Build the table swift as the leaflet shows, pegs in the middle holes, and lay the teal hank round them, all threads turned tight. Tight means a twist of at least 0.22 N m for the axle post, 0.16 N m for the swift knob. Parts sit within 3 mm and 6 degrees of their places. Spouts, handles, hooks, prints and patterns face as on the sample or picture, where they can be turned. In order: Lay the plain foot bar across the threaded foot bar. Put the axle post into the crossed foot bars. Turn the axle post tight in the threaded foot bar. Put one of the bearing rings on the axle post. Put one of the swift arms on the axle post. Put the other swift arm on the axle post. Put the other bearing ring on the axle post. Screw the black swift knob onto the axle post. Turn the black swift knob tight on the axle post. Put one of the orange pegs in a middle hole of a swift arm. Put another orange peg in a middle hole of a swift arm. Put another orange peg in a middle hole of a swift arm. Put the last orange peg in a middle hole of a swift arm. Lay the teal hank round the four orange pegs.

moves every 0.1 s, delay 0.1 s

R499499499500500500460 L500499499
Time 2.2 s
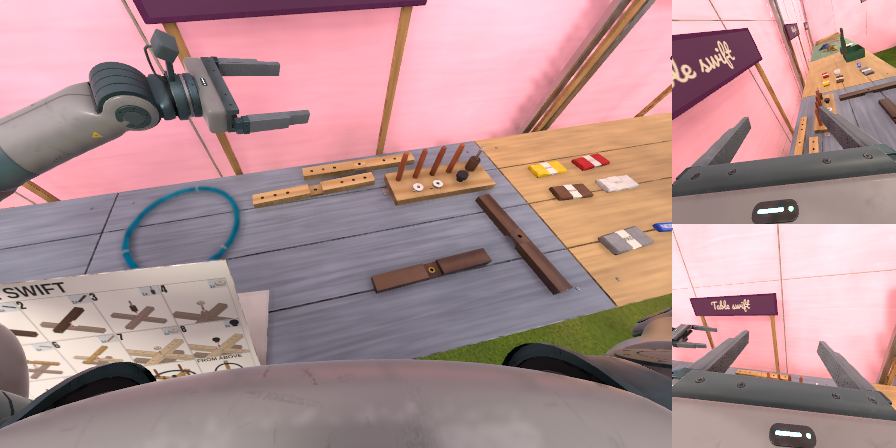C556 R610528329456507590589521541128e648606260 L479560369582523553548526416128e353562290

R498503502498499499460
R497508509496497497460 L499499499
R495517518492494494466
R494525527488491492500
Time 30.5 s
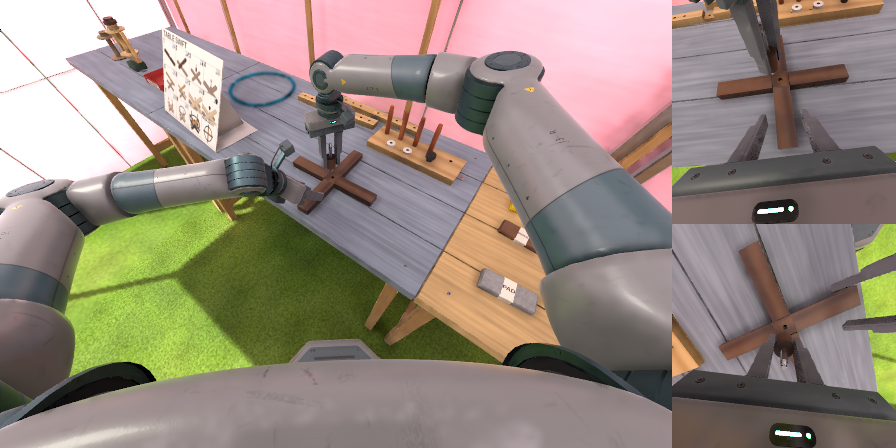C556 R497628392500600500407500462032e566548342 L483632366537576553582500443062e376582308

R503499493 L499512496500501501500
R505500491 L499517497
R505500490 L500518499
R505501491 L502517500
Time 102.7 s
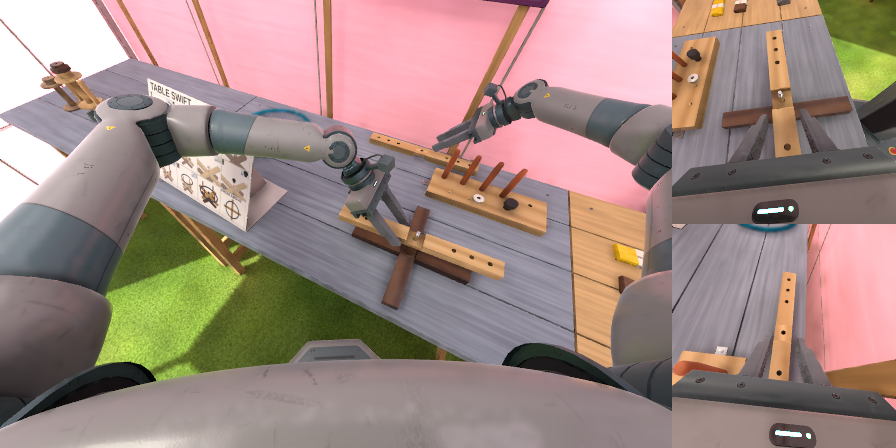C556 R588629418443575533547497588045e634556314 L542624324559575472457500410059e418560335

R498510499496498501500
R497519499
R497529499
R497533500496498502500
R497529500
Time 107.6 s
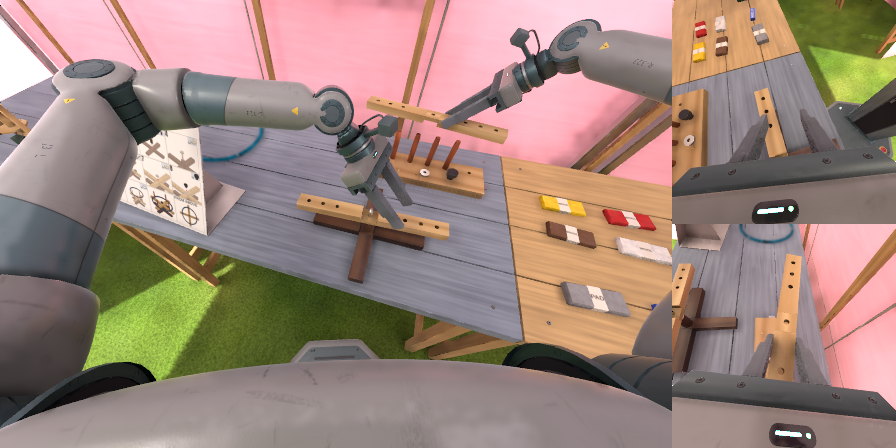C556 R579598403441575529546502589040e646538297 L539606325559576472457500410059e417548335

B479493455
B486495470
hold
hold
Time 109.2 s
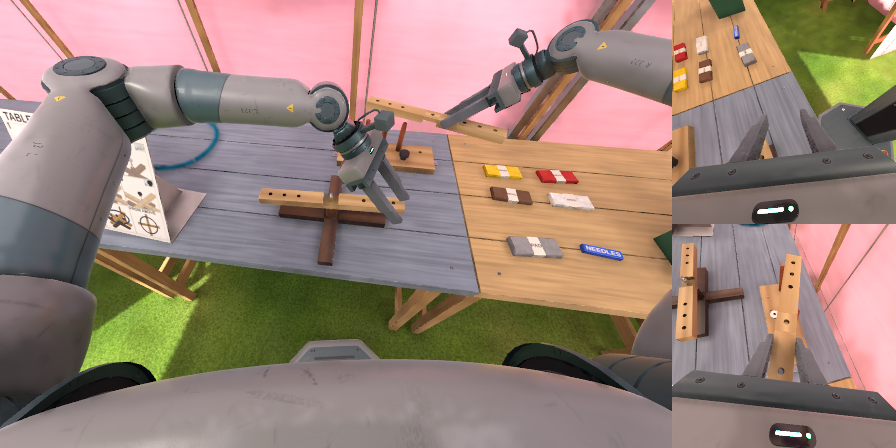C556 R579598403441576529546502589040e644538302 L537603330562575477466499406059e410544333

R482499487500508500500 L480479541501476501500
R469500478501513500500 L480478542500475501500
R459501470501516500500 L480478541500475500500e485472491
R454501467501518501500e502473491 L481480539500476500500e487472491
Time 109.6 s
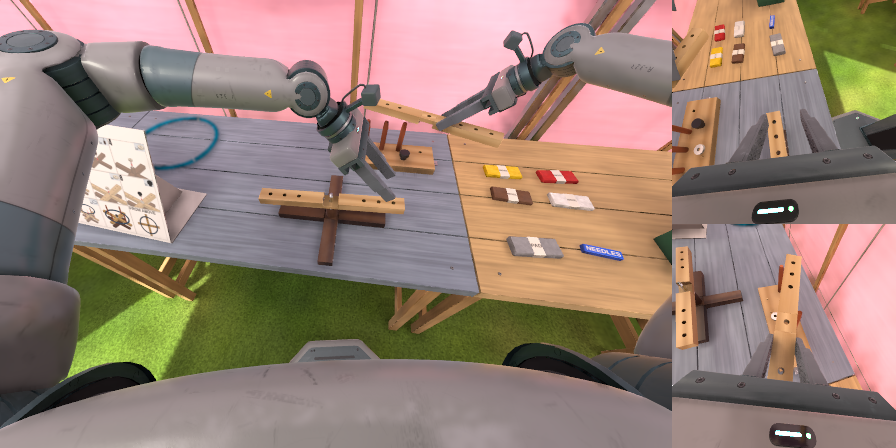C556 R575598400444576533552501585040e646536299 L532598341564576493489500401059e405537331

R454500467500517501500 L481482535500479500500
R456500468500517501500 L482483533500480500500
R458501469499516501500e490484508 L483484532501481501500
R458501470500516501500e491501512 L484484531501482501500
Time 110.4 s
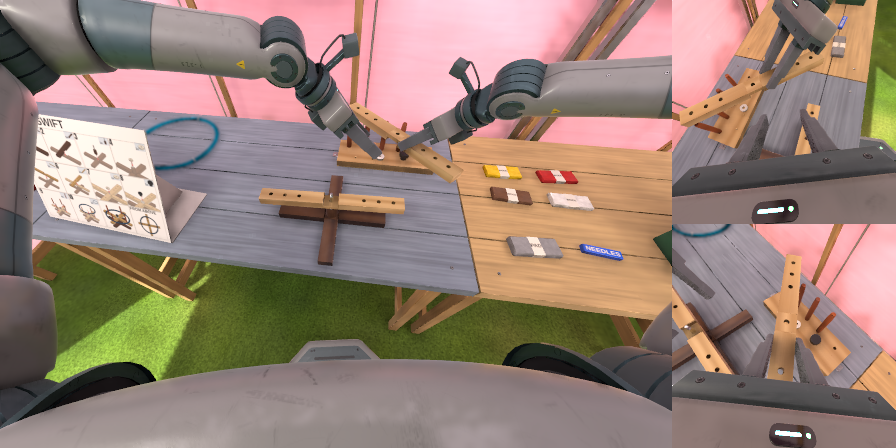C556 R545601379464577553583500556040e640529304 L521587365560577523536500407059e399521326

R445500460501522502500e444501553 L490492515500490500500
R445501459501523501500e431497558 L494495507
R446501458501523501500e417495559
R447502457501523501500
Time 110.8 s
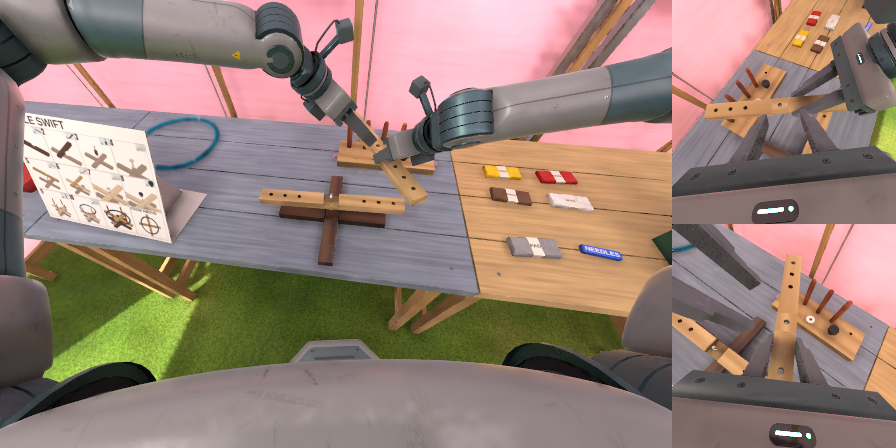C556 R528602366479576562595500532040e621529322 L518585370557577529546500411059e400520325

R449503456501522501500e397498551 L499498499
R452505453500522500500e390496543
R459509454500520500500e396501532
R470515457500517500500e410507521
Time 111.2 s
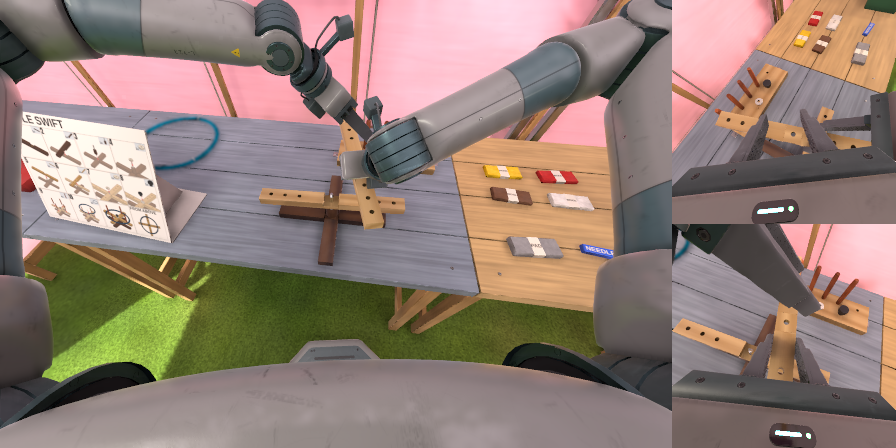C556 R512604352495576565600500507040e587528337 L518584370557577529546500411059e400519325

R481519466500513500500e430504511
R491520478500508500500e454502505
R497516489e475502502
R500510496500502500500e489503500
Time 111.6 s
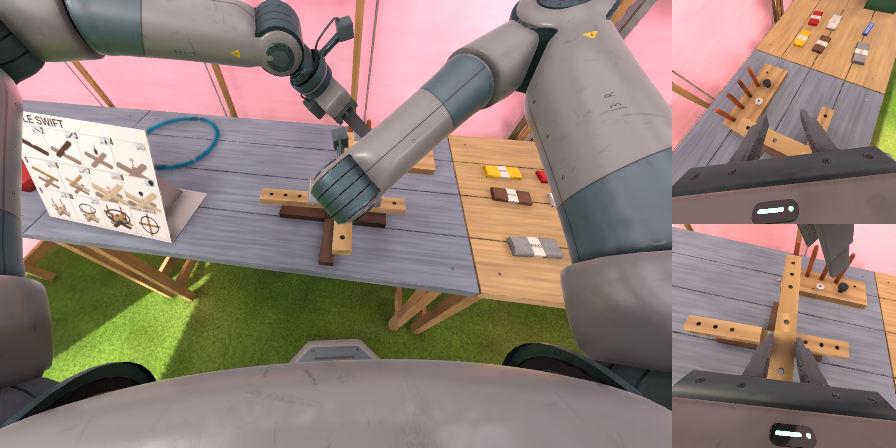C556 R506610342505576565600500493040e568528340 L518584370557577529546500411059e400519325

R501504498e498503500
hold
hold
hold
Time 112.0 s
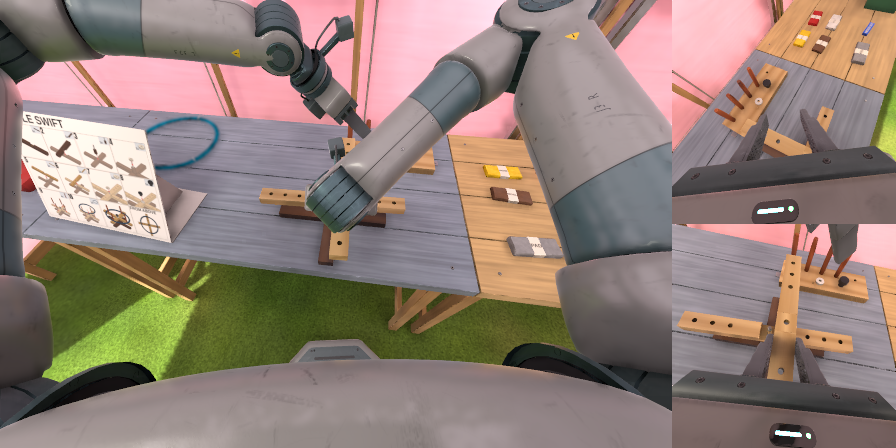C556 R506611341505576565600500491040e567529340 L518584370557577529546500411059e400519325

R501498499501500500500
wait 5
R501499499 L502499498
R502499499
hold
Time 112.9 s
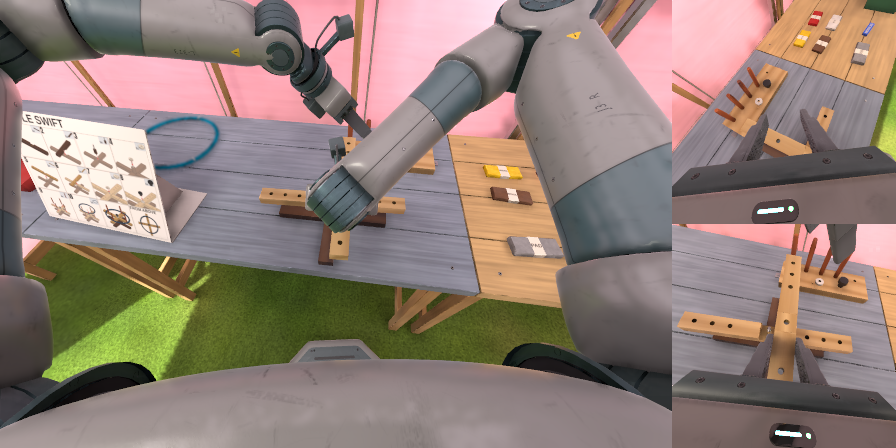C556 R506611342506576565600500491040e568529341 L519584370557577529546500411059e400519325

R501499499501501500500 L502500499
hold
hold
L500499499
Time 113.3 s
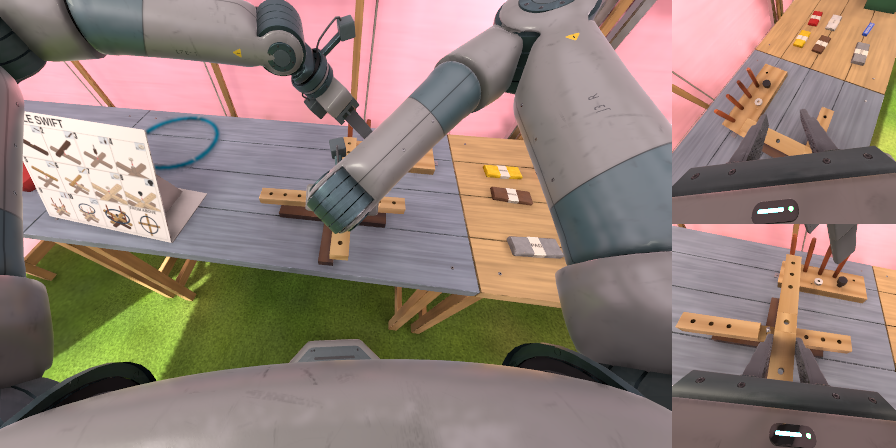C556 R506611342506575565600500491040e567529341 L519584370557577529546500411059e401519325

R498499498
R492499497
R486499497
R481500497
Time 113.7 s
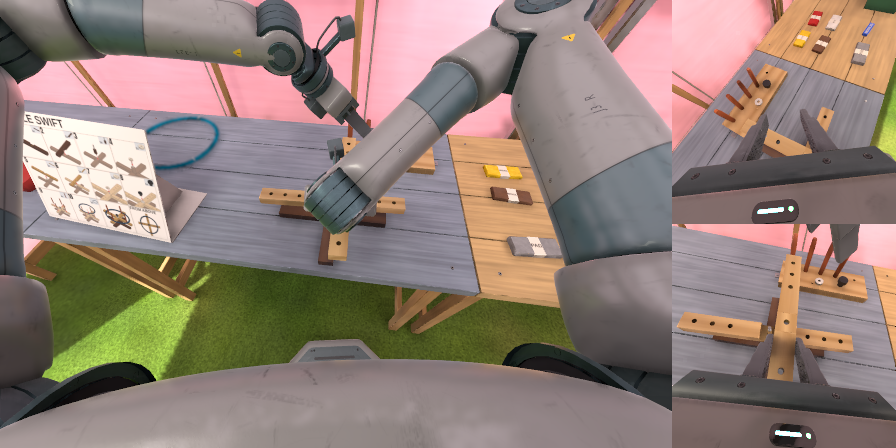C556 R504612341506575565600500491040e565529341 L519584370557577529546500411059e400519325

R481501497
R484501496500501500500
R488502497
R492503497
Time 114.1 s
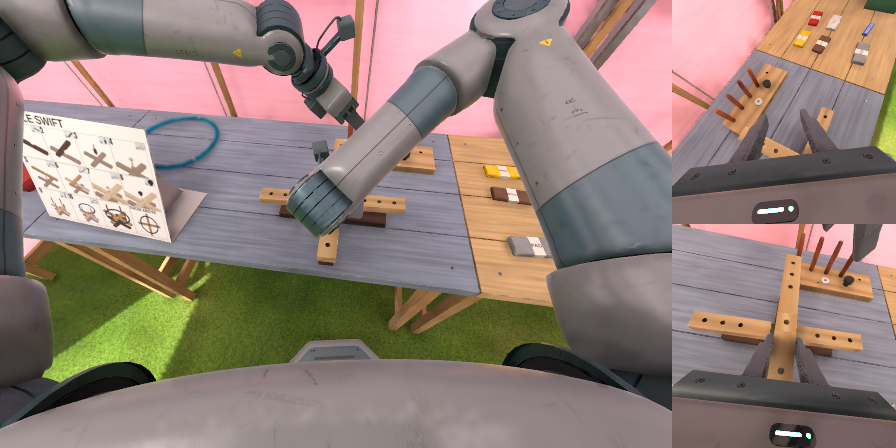C556 R499612341507576565599500490040e559531341 L519584370557577529546500411059e401519325

R496505498
R498507498e497504501
R500511499501500500500e497507501
R500515499e497509502
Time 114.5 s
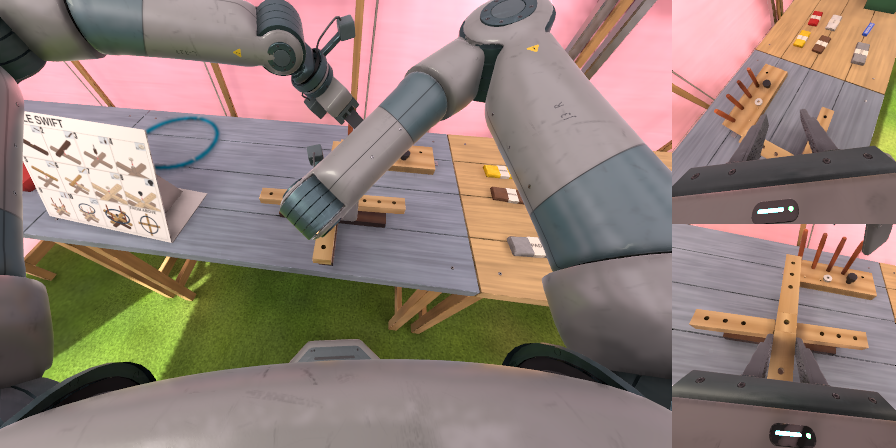C556 R498615340507576565599500490040e557533341 L519584370557577529546500411059e401519325

R501518499
R501520499
R501521498
R501520499
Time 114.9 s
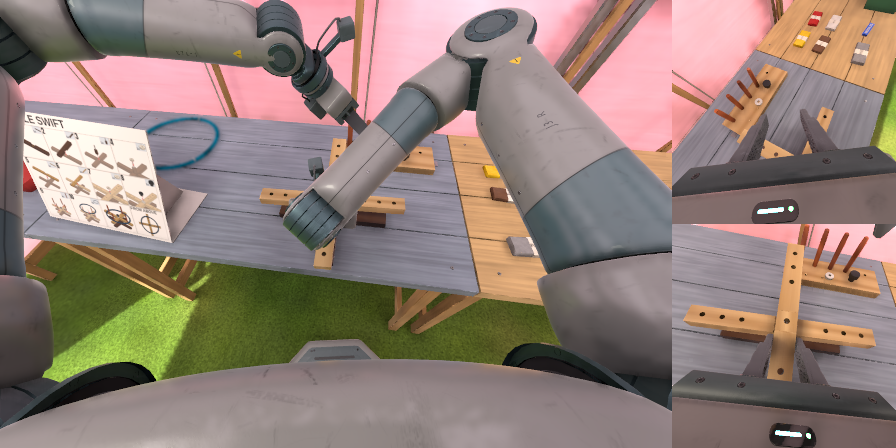C556 R498621341507574567599500489040e555538342 L519584370557577529546500411059e401519325

R501514498
hold
R501506497
hold
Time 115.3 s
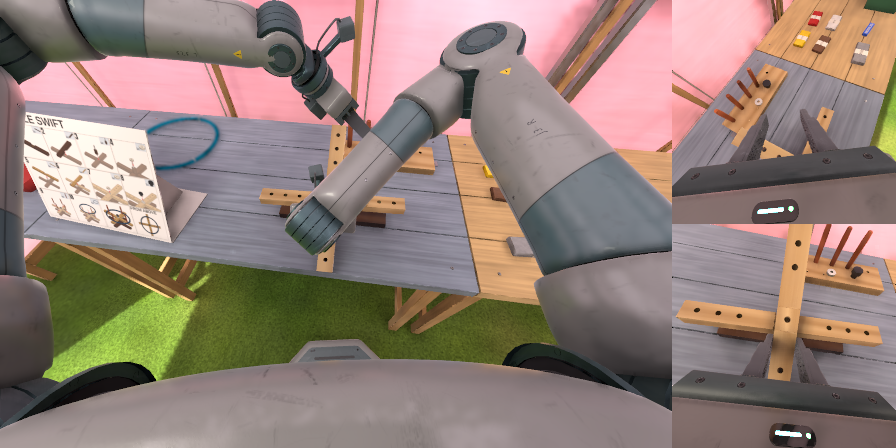C556 R498623341507574567599500490040e555540342 L519585370557577529546500411059e401519325

hold
R501499498 L505500508
R500492498499500500500 L509501519
R500487499498500500500 L515502532
R500482500497500500500 L519503540e529513514
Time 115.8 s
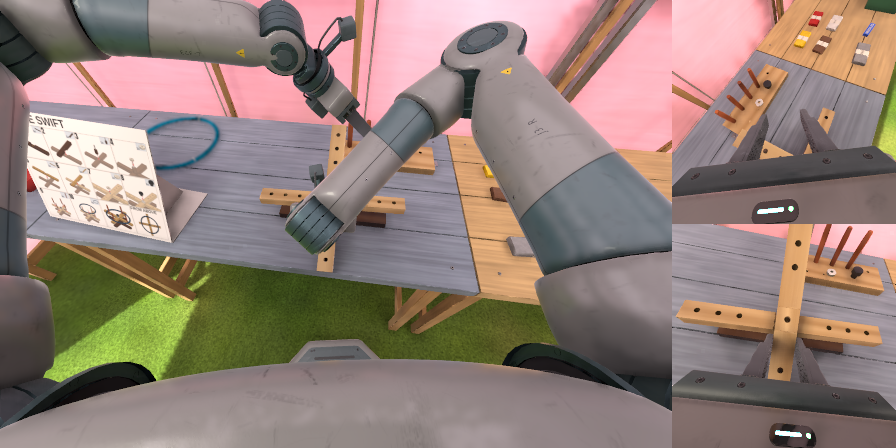C556 R498622341507575566599500490039e556539342 L520585374557577529546500411059e404521327

R501484500493500501500 L522503545e534514515
R501488500488500501500e525485498 L522504546
R501490500483500502500e535486498 L520503541
R500491500480500502500e535488497 L516503533
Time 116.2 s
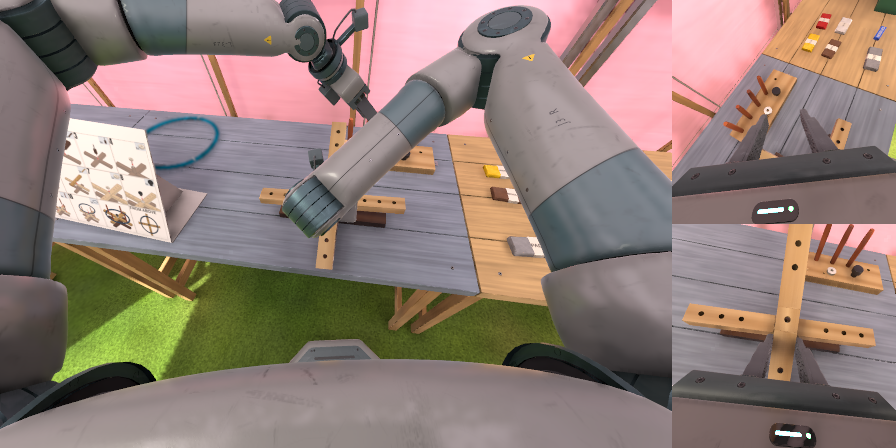C556 R498618341507581558599499490039e563533342 L527586388557577529546499411059e414525331

R499490499479500503500 L510501521
R498490499480500503500
R498491499483500503500
R499492499487500502500
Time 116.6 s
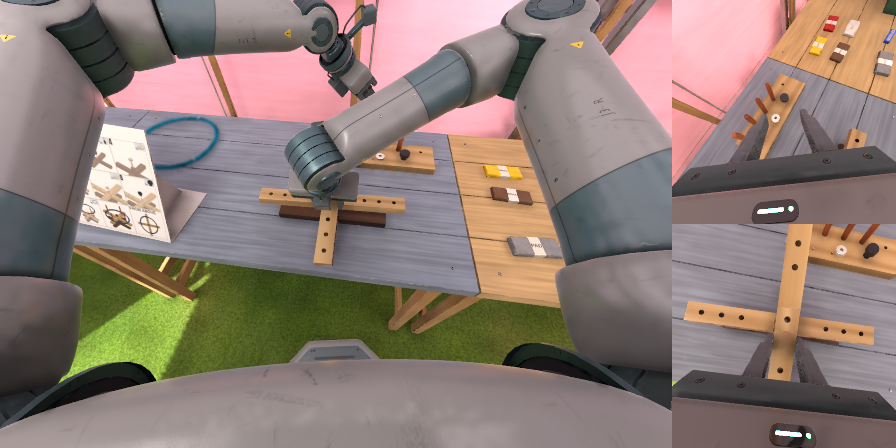C556 R497616341505593537599499490039e573531340 L530587395557577529546499411059e418527333

R499495499492500501500
hold
hold
hold
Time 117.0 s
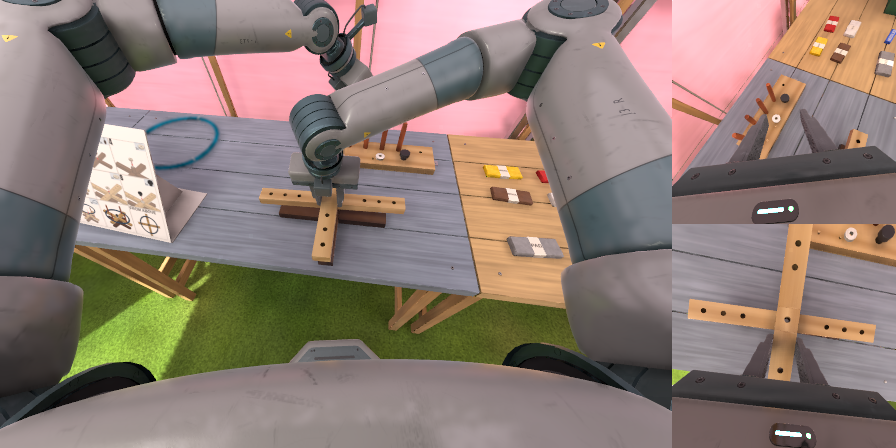C556 R497614341503596528599499490039e575532340 L530587395557577529546500411059e418527333

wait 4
R500500499500499500500
R500502499
R501504499
R501507499
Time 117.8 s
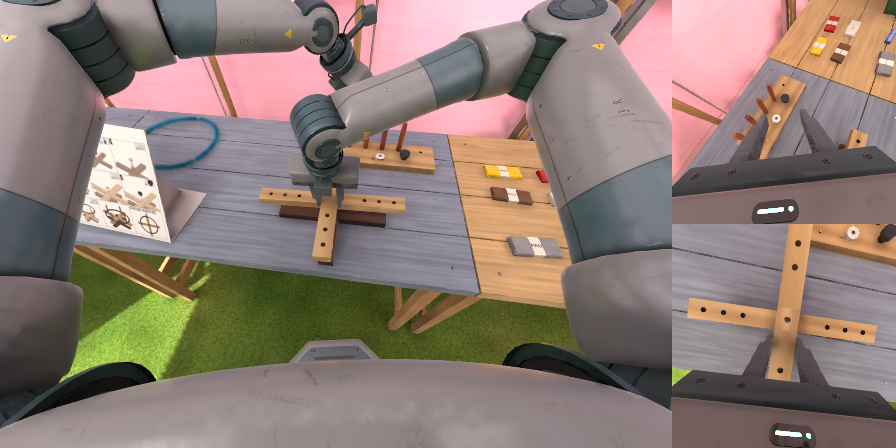C556 R497615341503596528600499491039e576532340 L530587395557577529546500411059e418527333

R501509499
R500512499
R500514499
R500516499
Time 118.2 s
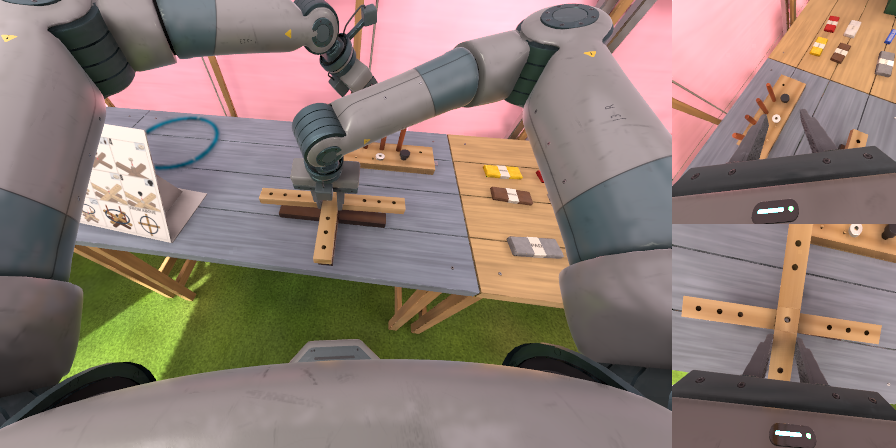C556 R497619341503596528600499491039e576535341 L530587395557577529546500411059e418527333

R500516499
R500515498e498509501
R500512499
hold
